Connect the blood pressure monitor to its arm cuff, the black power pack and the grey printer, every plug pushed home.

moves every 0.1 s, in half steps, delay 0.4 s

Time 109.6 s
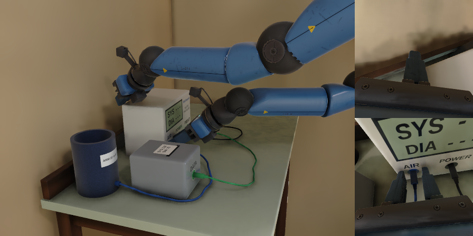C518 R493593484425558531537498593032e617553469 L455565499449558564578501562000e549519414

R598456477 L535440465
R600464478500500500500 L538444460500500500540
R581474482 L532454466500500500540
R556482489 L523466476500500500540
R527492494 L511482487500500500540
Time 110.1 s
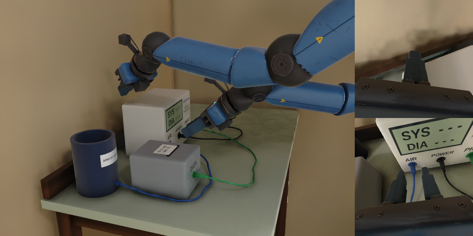C518 R506582480425558531537499593032e630556468 L459555496450559563578500562000e553526411

R508500501 L501498496501500498540
R499500502 L497502501501500498531
L499500502500500500500
hold
hold
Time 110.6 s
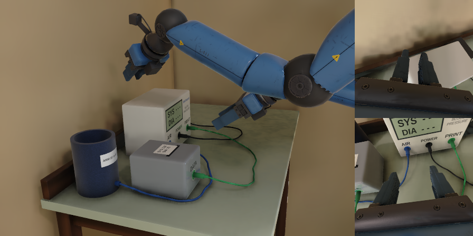C518 R525575476424558531537499593060e647558470 L467544488449559563578501562029e558534406

hold
hold
hold
hold
hold
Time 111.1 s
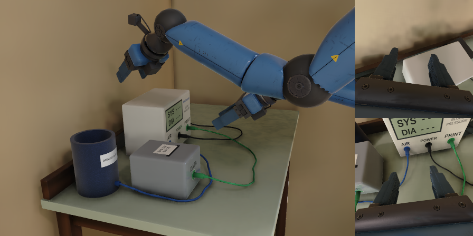C518 R525575477425558531537499593060e647558470 L466544488450559563578500562060e558534406

R500500500
hold
hold
R500500500
hold
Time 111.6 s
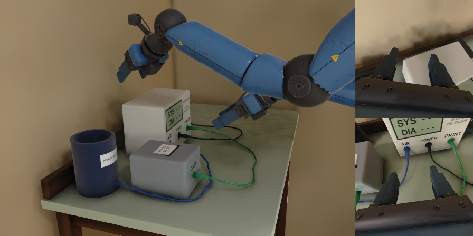C518 R525575477425558531537499593060e647558470 L466544488450559563578500562060e558534406

hold
hold
hold
hold
hold
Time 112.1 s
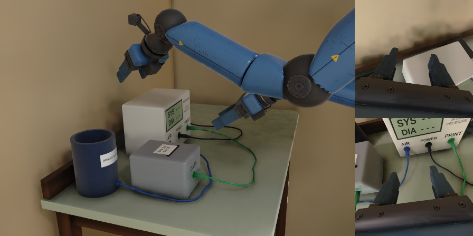C518 R525576477425558531537499593060e647558470 L466544488450559563578500562060e558534406

done
